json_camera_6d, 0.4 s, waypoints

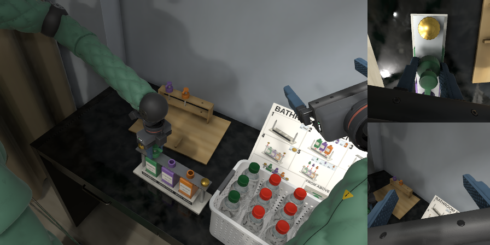R 239 -72 467, -4 -54 84, 91 -36 -19, 110. L -101 103 964, -5 71 70, 72 -46 52, 34. Base. Camera 896, 5 -71 -71
{"right": {"position": [0.239, -0.072, 0.467], "rotation": [-0.404, -0.760, -0.510, 0.914, -0.360, -0.188], "gripper": 0.110}, "left": {"position": [-0.101, 0.103, 0.964], "rotation": [-0.688, -0.538, 0.487, 0.724, -0.458, 0.516], "gripper": 0.034}, "base": [0.000, 0.000, 0.000]}

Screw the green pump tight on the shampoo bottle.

{"right": {"position": [0.239, -0.072, 0.467], "rotation": [-0.405, -0.759, -0.509, 0.914, -0.361, -0.188], "gripper": 0.110}, "left": {"position": [-0.101, 0.103, 0.964], "rotation": [0.102, -0.703, 0.704, 0.994, 0.108, -0.036], "gripper": 0.025}, "base": [0.000, 0.000, 0.000]}
